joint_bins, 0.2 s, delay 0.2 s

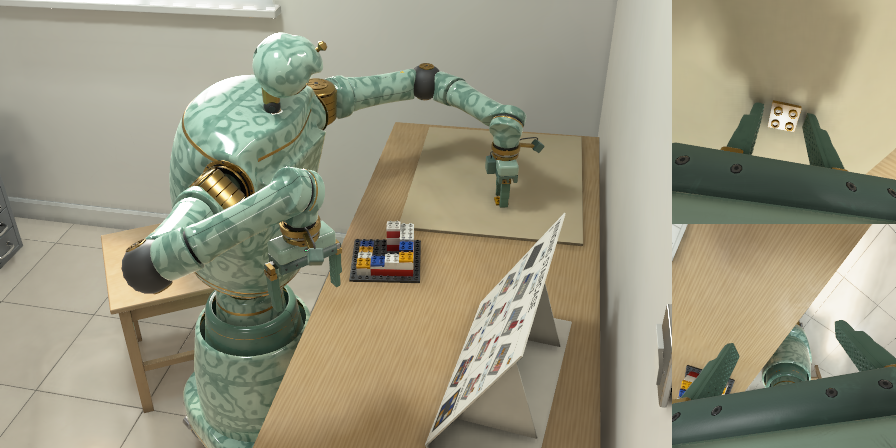R joints 152 79 -108 112 -130 148 -171, 404 -410 234, 0 0 -100, -55 -83 -1, 110. L joints 100 55 -89 88 -126 106 25, 569 345 25, 0 0 -100, 42 -91 -1, 46. Torso joints 205. Base. Camera 971 -1417 1144, -37 74 -56, 91 42 -5

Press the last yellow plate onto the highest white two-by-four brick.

128 128 128 128 128 128 128 255 128 128 128 128 128 128 128 46 128 128 128 128
